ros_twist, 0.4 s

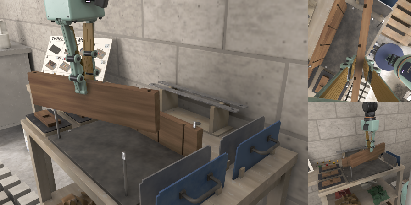R 539 -4 246, 2 0 -100, -97 -25 -2, 23. Base. Camera 164 -610 448, 68 65 -35, 69 -73 -2

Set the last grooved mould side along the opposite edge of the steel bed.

twist: {linear: {x: -0.040, y: 0.006, z: -0.018}, angular: {x: 0.00, y: -0.01, z: -0.74}}
gripper: {position: 0.015}
cmd_vel: {linear: {x: 0.000, y: 0.000}, angular: {z: 0.000}}
